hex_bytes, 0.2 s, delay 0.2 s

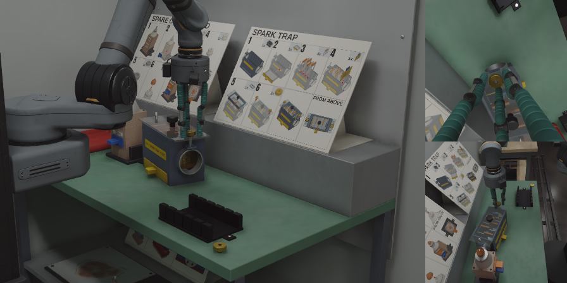R -57 467 1665, -1 100 0, -63 0 -77, 36. Camera 625, 0 29 96, 100 -1 0

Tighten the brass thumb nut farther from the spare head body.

7FE7FC7FD7F980529AB79
